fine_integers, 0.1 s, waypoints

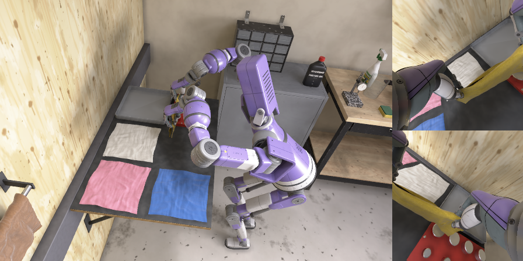R 538 -191 1058, 0 0 -100, 100 0 0, 0, tips 15 37 126, 23 51 126, 4 53 126, -13 47 121. L 540 1 1057, 0 0 -100, -100 0 0, 0, tips 15 -35 126, 22 -50 125, 3 -51 127, -12 -47 122. Base. Camera 416 1015 1980, 0 -73 -69, -99 -8 9
53849,-19129,105756,-22160,-22265,-13,10,1516,3672,12589,2251,5092,12588,405,5272,12643,-1250,4725,12116,54014,126,105728,22257,-22160,-64,47,1490,-3465,12601,2156,-4961,12542,297,-5062,12662,-1243,-4675,12184,0,0,0

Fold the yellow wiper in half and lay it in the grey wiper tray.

53878,-19092,105698,-22194,-22234,-12,51,1666,5805,11823,2045,4033,12197,456,4524,12278,-1250,4718,12116,54048,138,105696,22175,-22245,-60,0,1682,-5663,11887,1952,-3919,12193,419,-4343,12304,-1243,-4669,12184,2587,-3281,6
